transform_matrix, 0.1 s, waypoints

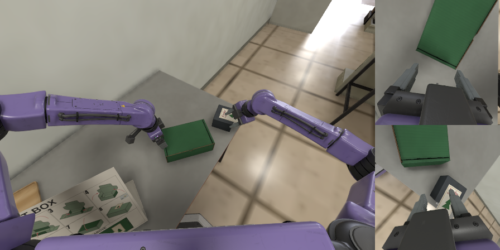R 571 -238 154, 32 30 -90, 88 27 40, 57. L 484 106 162, 17 -10 -98, -87 -48 -10, 94. Base. Head -3 54. Camera 123 -5 749, 58 -3 -81, -5 -100 0
right matrix: -0.360 0.876 0.322 0.571 0.916 0.265 0.302 -0.238 0.179 0.404 -0.897 0.154; gripper: 0.057
left matrix: 0.462 -0.870 0.170 0.484 -0.870 -0.482 -0.102 0.106 0.171 -0.101 -0.980 0.162; gripper: 0.094
base: 0.000 0.000 0.000
head: -0.050 0.949

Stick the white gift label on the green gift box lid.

right matrix: -0.671 0.600 0.436 0.590 0.738 0.487 0.467 -0.311 0.068 0.635 -0.769 0.146
left matrix: 0.462 -0.870 0.170 0.484 -0.870 -0.482 -0.102 0.107 0.171 -0.101 -0.980 0.161
head: -0.047 0.949
